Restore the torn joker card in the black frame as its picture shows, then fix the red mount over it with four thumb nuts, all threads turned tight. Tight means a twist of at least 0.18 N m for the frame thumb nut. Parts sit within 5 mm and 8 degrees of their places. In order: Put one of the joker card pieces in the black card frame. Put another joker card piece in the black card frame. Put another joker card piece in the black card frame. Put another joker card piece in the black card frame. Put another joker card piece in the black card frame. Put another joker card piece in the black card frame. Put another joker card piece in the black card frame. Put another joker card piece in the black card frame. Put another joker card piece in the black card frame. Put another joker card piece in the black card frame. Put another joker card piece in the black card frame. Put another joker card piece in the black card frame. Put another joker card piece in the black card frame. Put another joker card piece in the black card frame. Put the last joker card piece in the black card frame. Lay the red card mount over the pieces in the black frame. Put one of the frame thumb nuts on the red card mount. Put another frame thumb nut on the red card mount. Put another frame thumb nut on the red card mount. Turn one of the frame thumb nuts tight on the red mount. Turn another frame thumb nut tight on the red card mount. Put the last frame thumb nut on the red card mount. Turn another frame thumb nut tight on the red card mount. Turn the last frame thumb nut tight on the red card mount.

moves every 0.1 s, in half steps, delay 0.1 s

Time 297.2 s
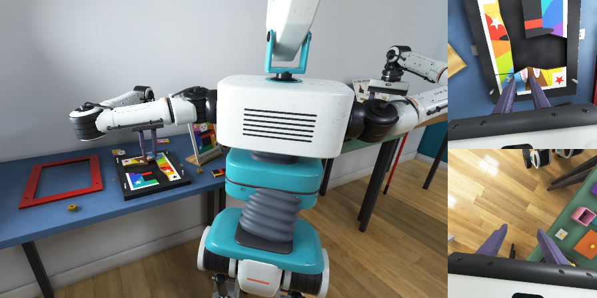C525 R660578490500600500422500563074e672528417 L421620485499600500413499451034e406558411

L500500500491502518500
L500500500491502516500
L500504500493500510500
L500508500498500504500
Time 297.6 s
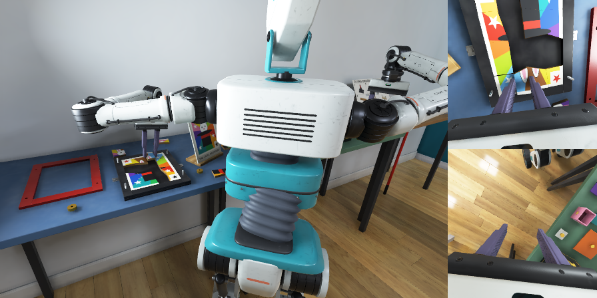C525 R660578490500600500422500563074e672528417 L422620485488599493413486452034e405555418

hold
L500502502
L500500504
L500500504
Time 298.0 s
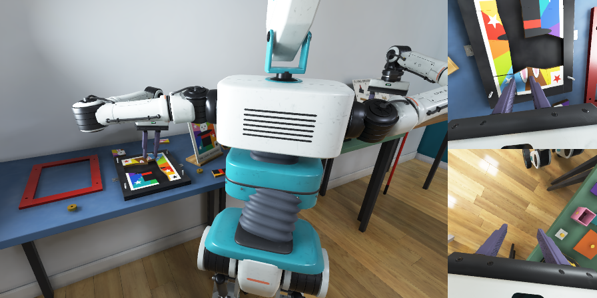C525 R660578490500600500422500563074e672528417 L421621485487599493413485452034e404555419

L500502502502500494500
L500502500507500490500
L500504500509500488500
L500504500507500490500
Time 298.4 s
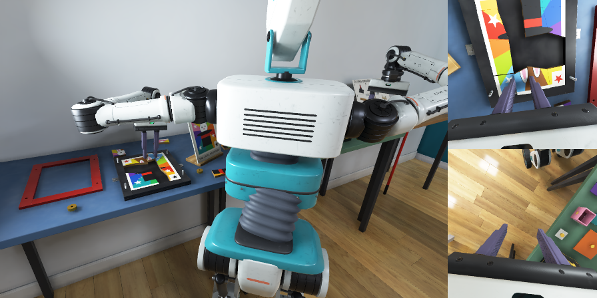C525 R660578490500600500422500563074e672528417 L421621485492600496413491452034e405555417

L498504500505500490500
L498504500505500490500e505514478
L498502500504500492500
hold
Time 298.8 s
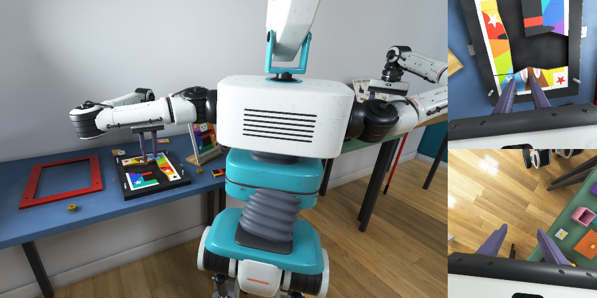C525 R660578490500600500422500563074e672528417 L421622485499600500412499452034e406557412

hold
hold
L500500502500500500510
L500500502500500500507
hold
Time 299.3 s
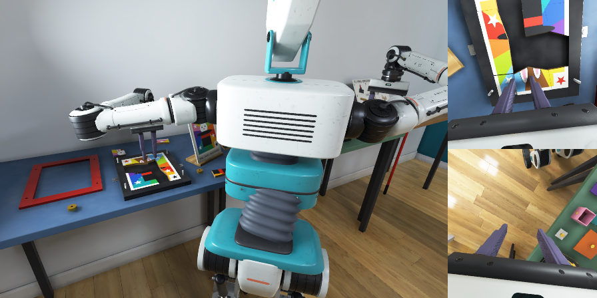C525 R660578490500600500422500563074e672528417 L421622485500600500412500452034e406558412

hold
hold
hold
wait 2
L502482500
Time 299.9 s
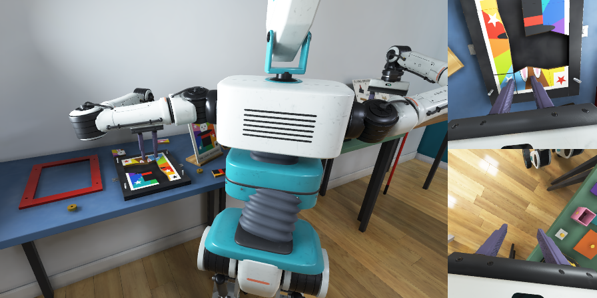C525 R660578490500600500422500563074e672528417 L421622485500600500412500452041e406558412

L502466506500500500540
L500464530500506500540
L499470558500510500540
L497482588500516500540e489484594
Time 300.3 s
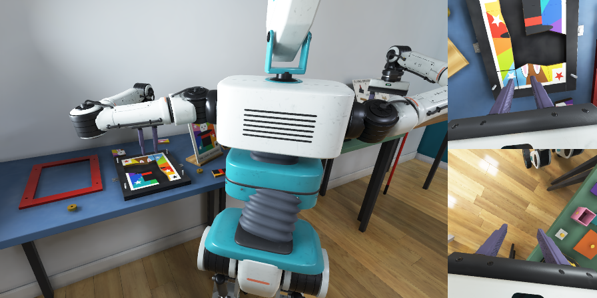C525 R660578489500600500422500563074e672528417 L421617488500600500411500454042e405557415

L498496608500520500530e492476608
L498500618500522502500e502470616
L500502618500520502500
L500498620502520500500
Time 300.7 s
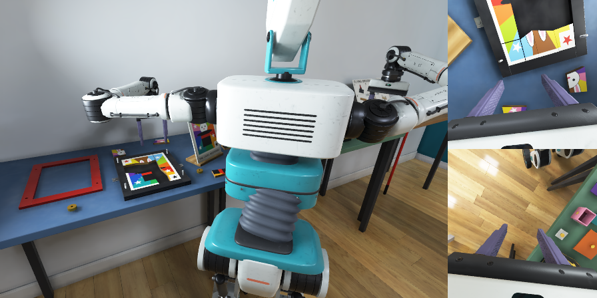C525 R660578490500600500422500563074e672528417 L421615510500600499406500466094e404552437

L498502614502522500500
L497506602502518502500
L497512584502514502500
L499524550502510500500
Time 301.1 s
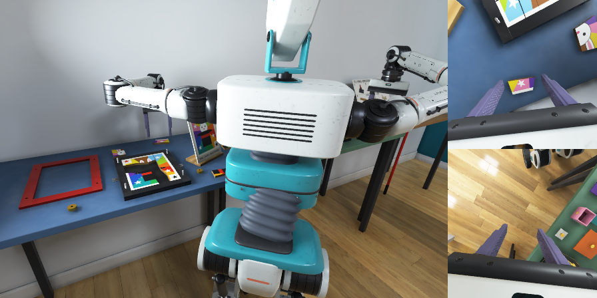C525 R660578490500600500422500563074e672528417 L421615534500600499402500480094e410546461

L499532520
L496522504
L498508500
hold
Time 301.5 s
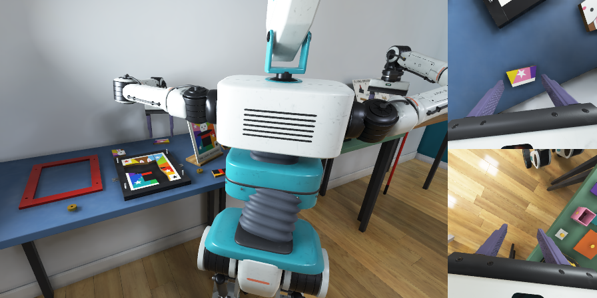C525 R660578490500600500422500563074e672528417 L421620541500600499401500485094e413546467

hold
L498512500502500500490
L498522502
L500526500
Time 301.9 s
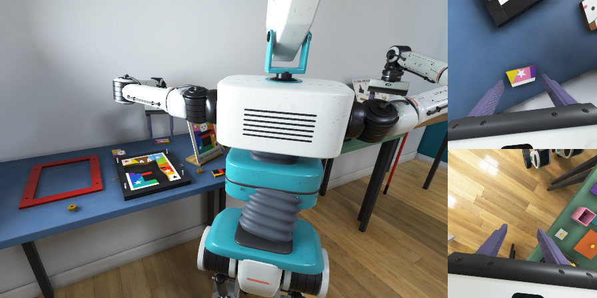C525 R660578490500600500422500563074e672528417 L421621541500600500401500485094e413546467

L500522500
L500514500
hold
hold
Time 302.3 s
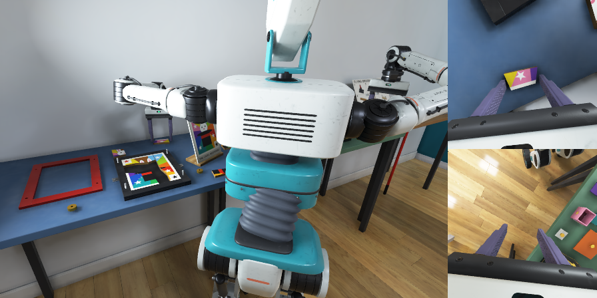C525 R660578490500600500422500563074e672528417 L421625541500600500401500485084e413547467

L500500500500500500484
hold
hold
hold
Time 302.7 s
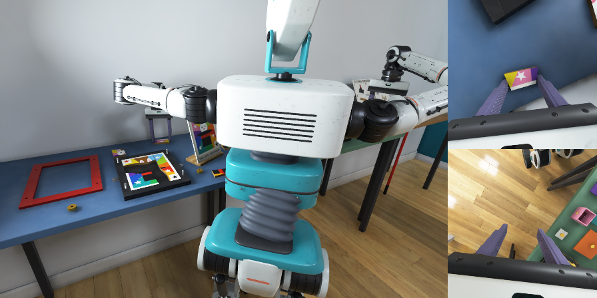C525 R660578490500600500422500563074e672528417 L421625541500600500401500485073e413547467

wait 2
L500488500
L500474500
L500458500
L500446500
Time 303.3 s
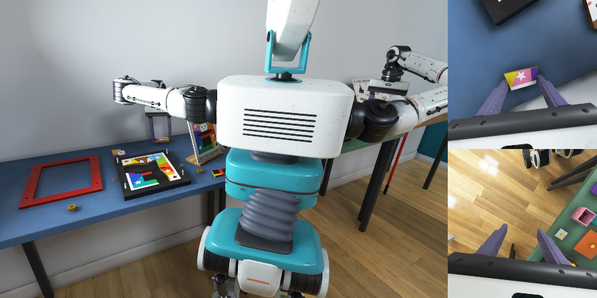C525 R660578490500600500422500563074e672528417 L421622541500600500401500485073e413546467

L500452500
L500470500
L500486500
hold
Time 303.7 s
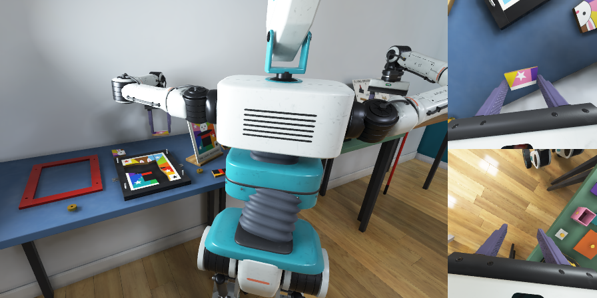C525 R660578490500600500422500563074e672528417 L421613541500600500401500485073e413545466

hold
hold
B500500503
B500500513
B500500527
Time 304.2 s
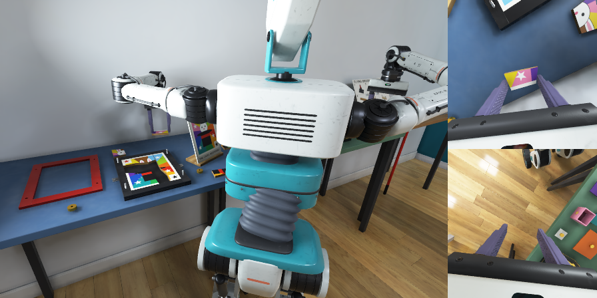C525 R659578490500600500422500562074e672528418 L420613540500600500401500484073e413545466

R498500502 L496502498 B500500540
B500500552
R498500502 L498500498 B500500561
B500500568
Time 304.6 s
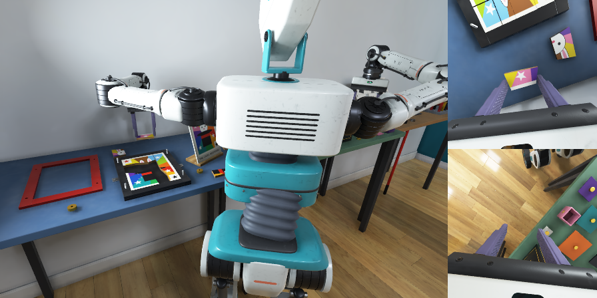C525 R647578506500600500414500551074e669528433 L402613523500600500404500471073e406545451

B500500572
B500500574
B500500573
B500500568
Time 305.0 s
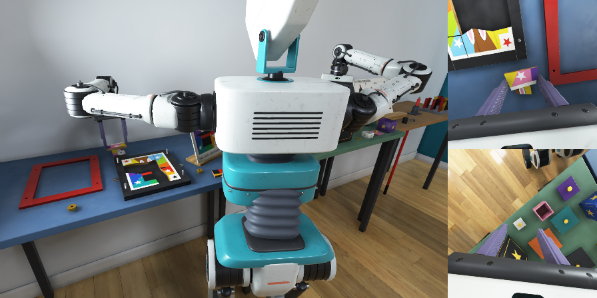C525 R621578528500600500405500531074e659528461 L379613491500600500413500451073e399545422

B500500561
B500500552
L500500500497500501500 B500500541
B500500528
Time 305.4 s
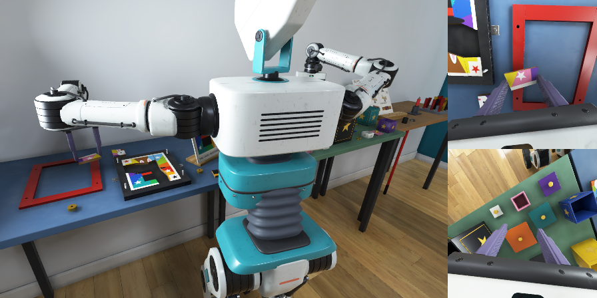C525 R598578541500600500401500514074e646528483 L366613462500600501423500436073e398545395

R503500499 L501500503 B500500515
L502498504e502490504
R503500500
hold
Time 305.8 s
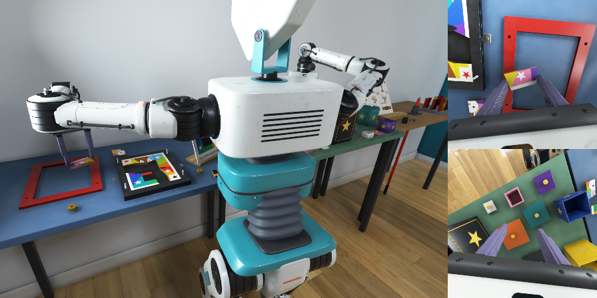C525 R593578543500600500400500510074e642528489 L364613455500600499426500433073e398544389

hold
hold
hold
L503500500500498500500
L512500501500490500500
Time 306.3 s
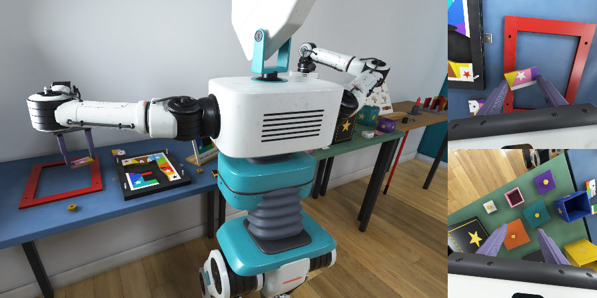C525 R593578543500600500400500510074e642528489 L364613455500600499426500433073e398544389

L525500503500480500500
L545500506500464500500
L564500507500450500500
L575498510501440498500
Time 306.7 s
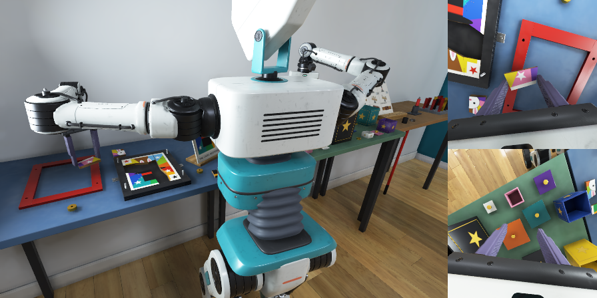C525 R593578543500600500400500510074e642528489 L372613456499600499441499419073e399544387

L579498511500436497500
L582500510500436497500
L582502510500436497500
L580500509501436498500
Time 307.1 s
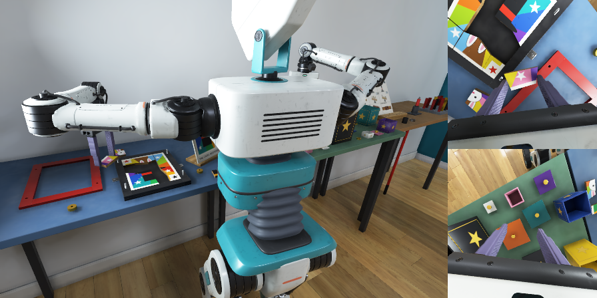C525 R593578543500600500400500510074e642528489 L389613459500600499485499401073e399545384

L577500510501438498500
L566510508500448497500
L550524507500460497500
L528532503500476500500
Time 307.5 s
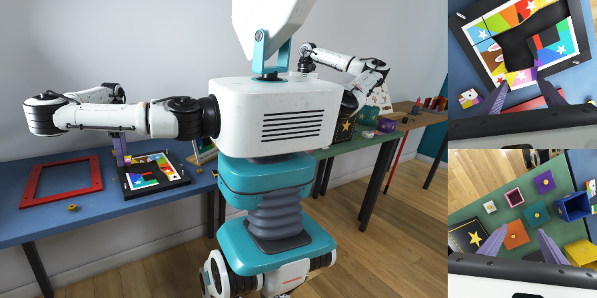C525 R593578543500600500400500510074e642528489 L404614460501600500526499404073e399545385

L510534500
L500522500
hold
hold
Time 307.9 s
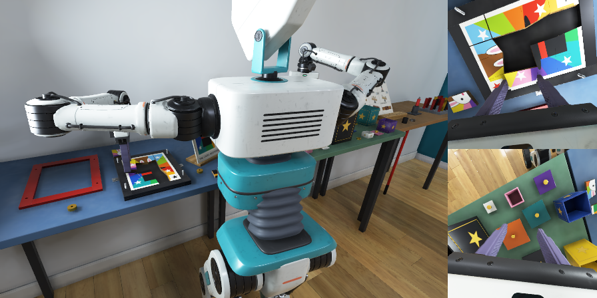C525 R593578543500600500400500510074e642528489 L406620461500600500533500406073e399546386

hold
L500500500498500499500
L502500501494500495500e499492514
L500500503492500494500e499490522
L499498502491500496500e499490522
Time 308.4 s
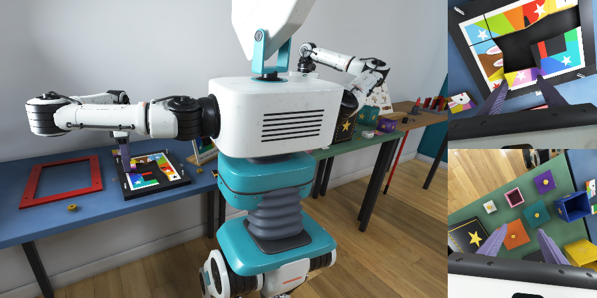C525 R593578543500600500400500510074e642528489 L407620460502600498533497406073e398545388

L500500500492500497500
L500506500
L498508499
L497504500
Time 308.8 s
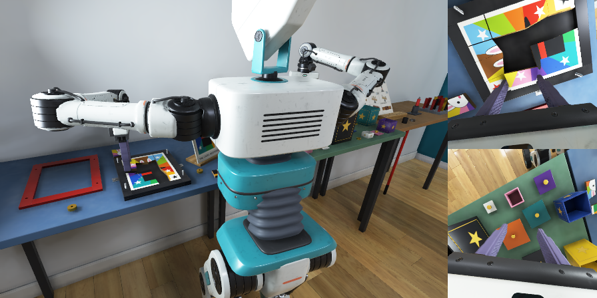C525 R593578543500600500400500510074e642528489 L407620461505600493533492406073e398544391

L497502500
L497500500
L498500499
L500502500504500501500
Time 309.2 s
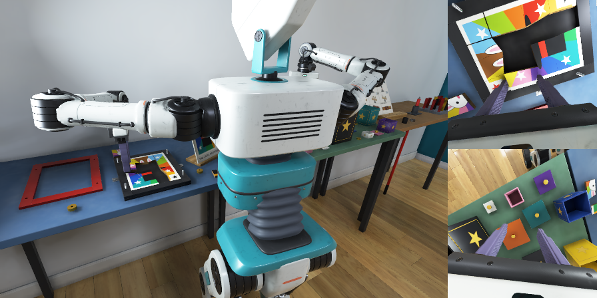C525 R593578543500600500400500510074e642528489 L406621461504600493533492406073e398544391

L500504500508500503500
L501504498506500505500
L501504498505500504500
L500504500505500504500
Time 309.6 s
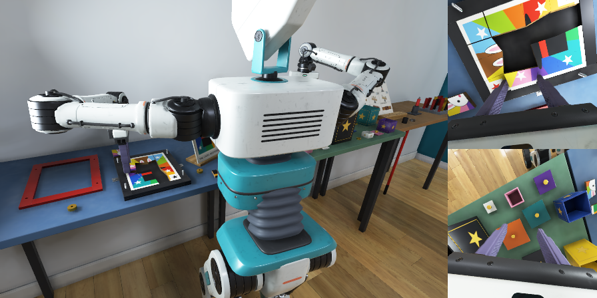C525 R593578543500600500400500510074e642528489 L406621461502600497533496406073e398545389

L500504500505500504500
hold
hold
hold
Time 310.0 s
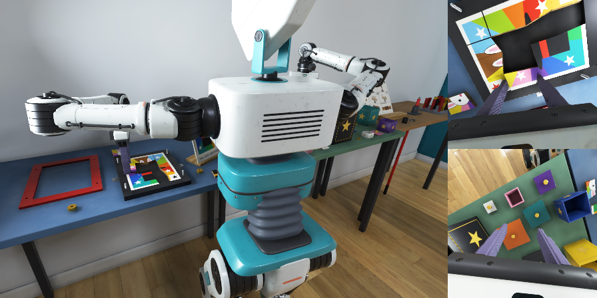C525 R593578543500600500400500510074e642528489 L406622461500600500533500406073e399545387

L500500500500500500510
L500500500500500500508
hold
hold
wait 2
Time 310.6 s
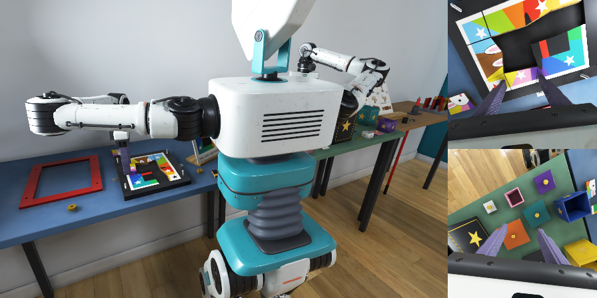C525 R593578543500600500400500510074e642528489 L406622461500600500533500406081e399545387

hold
hold
L499482502
L498464503500496500491
L491462516501480498500
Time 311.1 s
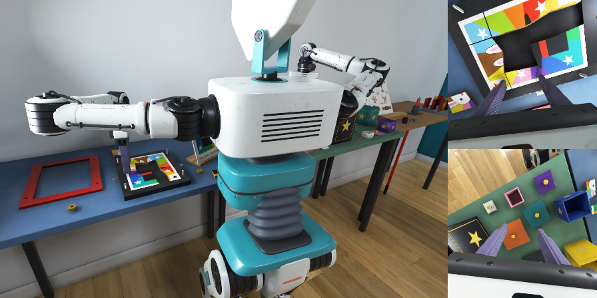C525 R593578543500600500400500510074e642528489 L406620461500600500533500406081e399545387

L482470529500464500500
L473482544500446500500
L465494554500434500500
L462500559500428500500
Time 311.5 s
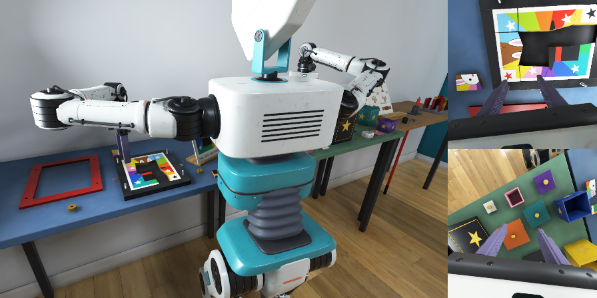C525 R593578543500600500400500510074e642528489 L401614468501600500562499421072e398543392

L462500559500426500500
L462502559502428501500e506488556
L462500559500428503500
L462498559500428503500
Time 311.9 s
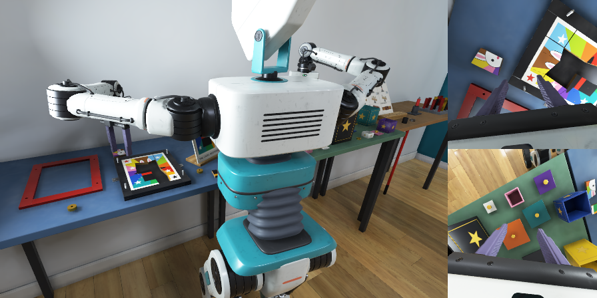C525 R593578543500600500400500510074e642528489 L393614481501600500594499466072e399541405

L462500559502428501500
L462502559502426501500
L462502559502428501500
L468506551500438503500
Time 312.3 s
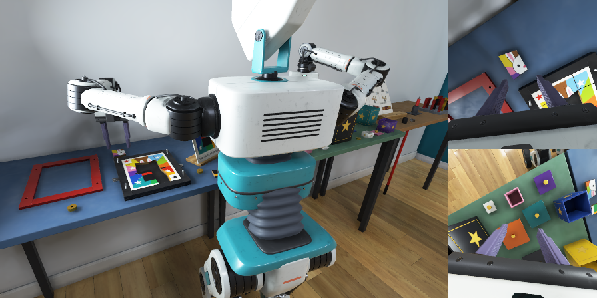C525 R593578543500600500400500510074e642528489 L385614494501600500598499521072e402541419

L475510541500450503500
L484522525502470501500
L492530511502490501500
L497522500
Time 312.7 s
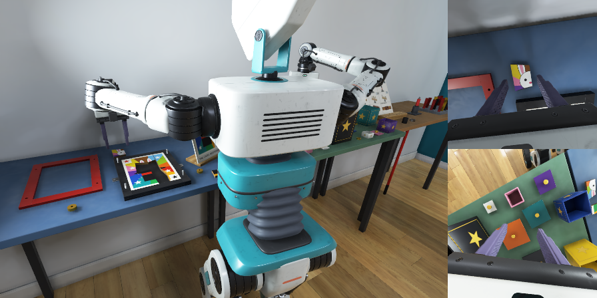C525 R593578543500600500400500510074e642528489 L380618501501600500587499550072e407543431

hold
L500500500
hold
L500502500500500500489
L500512500
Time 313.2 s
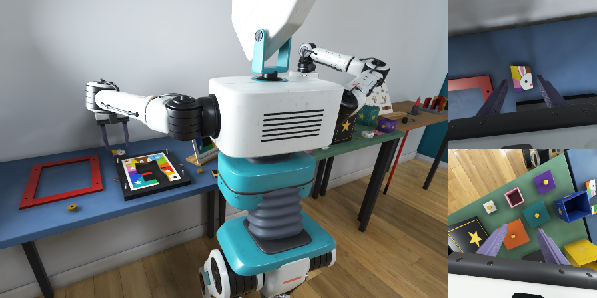C525 R593578543500600500400500510074e642528489 L380620502500600501587499550072e408544432

L501522498
L501526498
L500522500
L500514500
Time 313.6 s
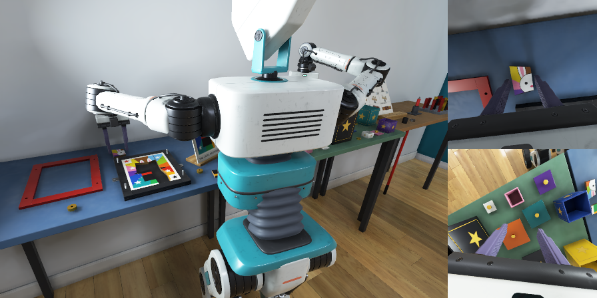C525 R593578543500600500400500510074e642528489 L380623501500600501587499550061e408546432

hold
hold
L500498500500500500484
hold
hold
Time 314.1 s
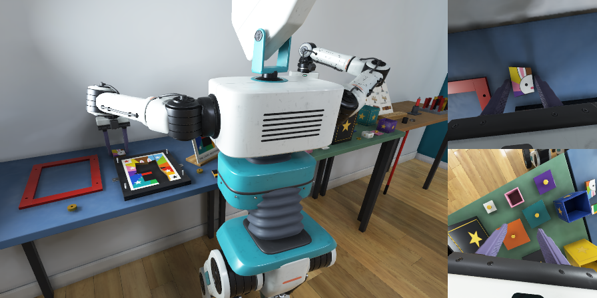C525 R593578543500600500400500510074e642528489 L380625501500600501587499550061e408547432

hold
hold
hold
L500482500
L501460498
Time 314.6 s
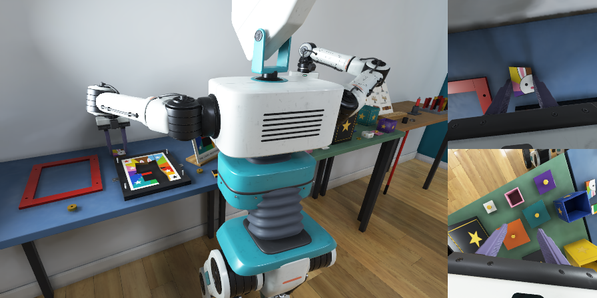C525 R593578543500600500400500510074e642528489 L380625501500600501587499550051e408547432

L510444490
L523440479e486464462
L545460459500504500500e476466438
L567486440498506499500e472486420
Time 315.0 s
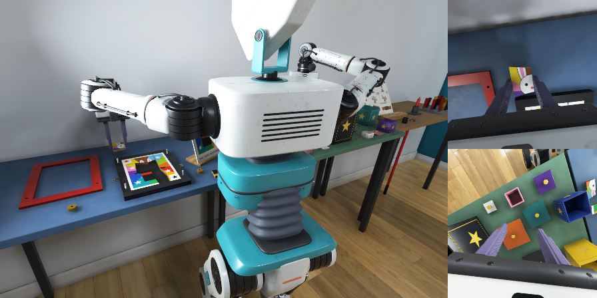C525 R593578543500600500400500510074e642528489 L383614499500600501587500550051e405541427

L580500425498506499500e473498411
L589500419500506497500e479498413
L594500415498506496500e486502418
L593500417497508498500
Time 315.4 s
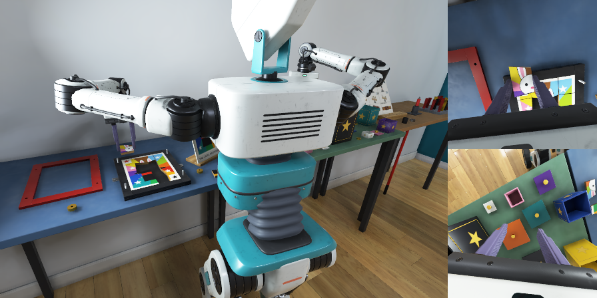C525 R593578543500600500400500510074e642528489 L399613484499600502589500546051e400539408

L583508424497508498500
L569516436
L545528459500502497500
L520538483498502499500
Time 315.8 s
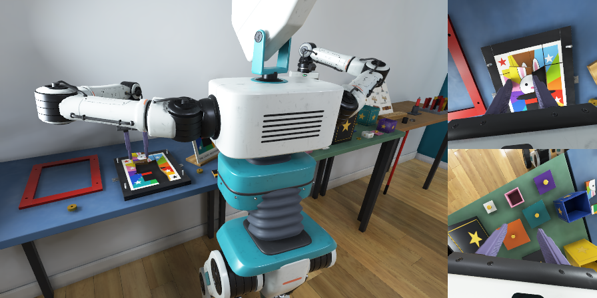C525 R593578543500600500400500510074e642528489 L417614468499600501591500541051e398541395

L505532496
L500514500
hold
hold
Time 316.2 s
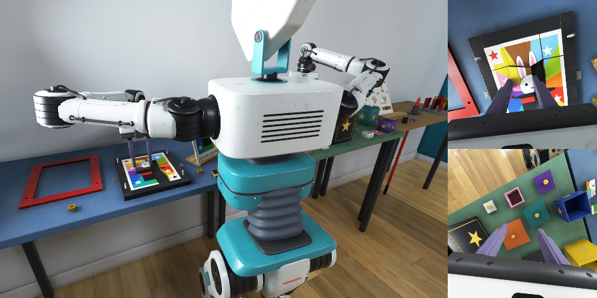C525 R593578543500600500400500510074e642528489 L420620466500600500591500541051e398543394

hold
L500500500502500501500
L502498501506500502500
L502498501508502503500
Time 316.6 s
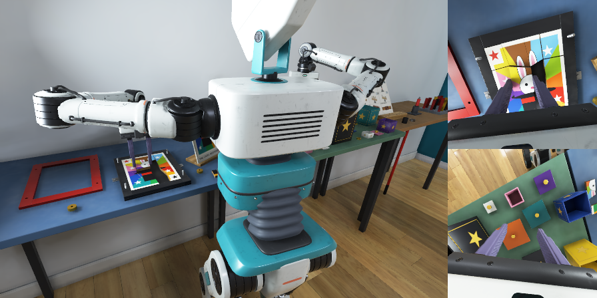C525 R593578543500600500400500510074e642528489 L419620466499600501591500541051e398543393

L502498501506502505500
L502502501505500504500
L500506500
L498508499
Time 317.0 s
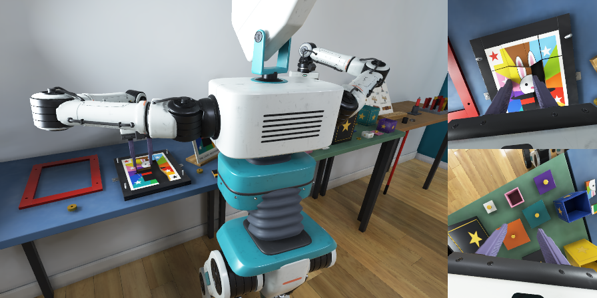C525 R593578543500600500400500510074e642528489 L420620466497600506592500540051e398544391

L497504498
L497502498
L497500498
L498502499
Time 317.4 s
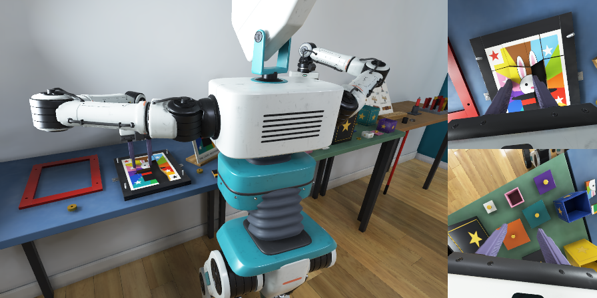C525 R593578543500600500400500510074e642528489 L419621465497600506592500540051e398544390

L500502500497500498500
L500504500495500496500
L500504500495500496500
L500504500494500498500
